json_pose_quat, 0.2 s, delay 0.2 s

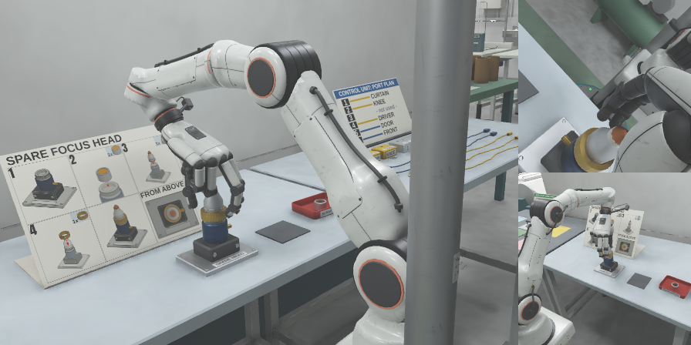R 575 -67 132, -1 0 -100, -97 -23 1, 85, tips 20 14 177, 34 120 178, 9 119 178, -14 57 88, -31 56 78. Base. Camera -292 634 543, 68 -67 -30, -71 -70 -5
{"arm": {"position": [0.575, -0.067, 0.132], "rotation": [0.002, 0.785, -0.620, -0.002], "gripper": 0.085, "thumb": [0.020, 0.014, 0.177], "index": [0.034, 0.120, 0.178], "middle": [0.009, 0.119, 0.178], "ring": [-0.014, 0.057, 0.088], "little": [-0.031, 0.056, 0.078]}, "base": [0.000, 0.000, 0.000]}

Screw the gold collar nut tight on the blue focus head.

{"arm": {"position": [0.575, -0.067, 0.183], "rotation": [0.006, 0.904, -0.427, -0.003], "thumb": [0.020, 0.013, 0.177], "index": [0.034, 0.120, 0.177], "ring": [-0.014, 0.056, 0.093], "little": [-0.030, 0.056, 0.081]}}
